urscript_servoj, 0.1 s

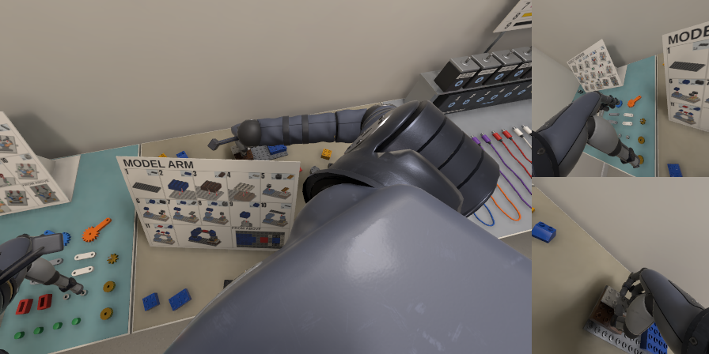R joints 16 53 -45 108 11 -69 78, 479 -323 38, 1 0 -100, 89 -45 0, 8, tips 18 30 107, 19 62 108, 6 45 63, -10 42 56, -22 42 51. L joints 17 25 -21 144 16 -115 36, 404 178 249, 0 0 -100, -100 0 0, 96, tips 15 12 123, 21 -106 124, 4 -106 125, -13 -107 122, -28 -104 102. Torso joints 834. Base. Head -46 62. Camera 95 -47 687, 33 -34 -88, -72 -69 0
servoj([0.2733, 0.9244, -0.7898, 1.8836, 0.1956, -1.2076, 1.3590]) # right
rq_move(233) # right
set_thumb([0.018, 0.030, 0.107]) # right
set_index([0.019, 0.062, 0.108]) # right
set_middle([0.006, 0.045, 0.063]) # right
set_ring([-0.010, 0.042, 0.056]) # right
set_little([-0.022, 0.042, 0.051]) # right
servoj([0.3035, 0.4432, -0.3708, 2.5116, 0.2847, -2.0020, 0.6355]) # left
rq_move(0) # left
set_thumb([0.015, 0.012, 0.123]) # left
set_index([0.021, -0.106, 0.124]) # left
set_middle([0.004, -0.106, 0.125]) # left
set_ring([-0.013, -0.107, 0.122]) # left
set_little([-0.028, -0.104, 0.102]) # left
set_torso([0.834])
set_base([0.000, 0.000, 0.0000])
set_head([-0.8106, 1.0791])

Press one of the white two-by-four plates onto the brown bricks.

servoj([0.2718, 0.9217, -0.7878, 1.8717, 0.1937, -1.2024, 1.3627]) # right
rq_move(255) # right
set_thumb([0.018, 0.038, 0.103]) # right
set_index([0.019, 0.054, 0.104]) # right
set_middle([0.007, 0.044, 0.063]) # right
set_ring([-0.011, 0.042, 0.056]) # right
set_little([-0.021, 0.041, 0.051]) # right
set_base([0.000, 0.000, -0.0002])
